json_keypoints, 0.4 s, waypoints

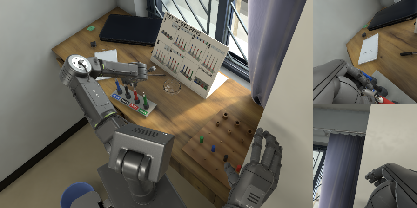R 235 -120 1640, 53 74 -42, 65 -3 76, 81, tips 13 -10 103, 18 89 104, 3 90 105, -11 90 102, -24 88 86. L 274 613 1045, 1 0 -100, 22 -97 0, 8, tips 12 -28 105, 20 -48 106, 5 -49 105, -8 -34 55, -18 -33 49. Base. Camera 5 -276 2165, 22 53 -82, 87 -49 -8
{"right": {"points": [171.9, -208.6, 1690.6, 202.9, -118.9, 1601.6, 267.9, -121.6, 1678.4], "thumb": [12.6, -10.4, 103.3], "index": [17.7, 89.0, 104.3], "middle": [3.3, 89.6, 105.3], "ring": [-10.5, 89.9, 102.2], "little": [-23.7, 87.9, 85.8]}, "left": {"points": [272.9, 612.8, 1164.8, 276.7, 599.4, 1044.8, 270.5, 626.6, 1044.8], "thumb": [12.0, -27.7, 104.9], "index": [20.0, -47.8, 105.7], "middle": [5.5, -48.7, 105.4], "ring": [-8.1, -33.7, 54.5], "little": [-17.5, -32.7, 48.8]}, "base": [0.0, 0.0, 0.000]}

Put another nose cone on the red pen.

{"right": {"points": [171.9, -208.8, 1690.6, 202.8, -119.0, 1601.6, 267.8, -121.7, 1678.3], "thumb": [12.5, -10.3, 103.3]}, "left": {"points": [275.0, 611.3, 1147.9, 276.5, 601.7, 1027.8, 272.0, 621.2, 1027.9], "thumb": [12.6, -30.0, 104.8], "index": [20.3, -46.2, 105.7], "middle": [5.4, -47.7, 104.9], "ring": [-8.2, -33.7, 54.4], "little": [-17.3, -32.4, 49.3]}, "base": [0.1, 0.0, 0.000]}
